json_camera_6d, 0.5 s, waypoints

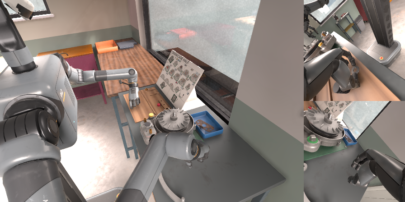R 162 233 642, 8 83 56, 70 -44 55, 30, tips 17 24 124, 26 70 125, 6 70 125, -13 40 67. L -130 38 1168, 7 81 58, -10 -57 81, 12, tips 17 -26 107, 26 -65 109, 6 -44 69, -13 -41 61. Base. Camera 702, -8 -81 -58
{"right": {"position": [0.162, 0.233, 0.642], "rotation": [-0.705, -0.349, 0.617, 0.705, -0.444, 0.553], "gripper": 0.030, "thumb": [0.017, 0.024, 0.124], "index": [0.026, 0.070, 0.125], "middle": [0.006, 0.070, 0.125], "ring": [-0.013, 0.040, 0.067]}, "left": {"position": [-0.130, 0.038, 1.168], "rotation": [-0.993, 0.113, -0.039, -0.098, -0.574, 0.813], "gripper": 0.012, "thumb": [0.017, -0.026, 0.107], "index": [0.026, -0.065, 0.109], "middle": [0.006, -0.044, 0.069], "ring": [-0.013, -0.041, 0.061]}, "base": [0.000, 0.000, 0.000]}

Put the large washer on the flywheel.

{"right": {"position": [0.163, 0.233, 0.642], "rotation": [-0.705, -0.349, 0.617, 0.705, -0.444, 0.554], "gripper": 0.030, "thumb": [0.017, 0.023, 0.124], "index": [0.025, 0.070, 0.125], "middle": [0.006, 0.070, 0.125], "ring": [-0.013, 0.040, 0.067]}, "left": {"position": [-0.131, 0.024, 1.158], "rotation": [-0.993, 0.113, -0.040, -0.098, -0.573, 0.814], "gripper": 0.009, "thumb": [0.017, -0.027, 0.106], "index": [0.026, -0.061, 0.108], "middle": [0.006, -0.044, 0.068], "ring": [-0.013, -0.042, 0.060]}, "base": [0.000, 0.000, 0.000]}
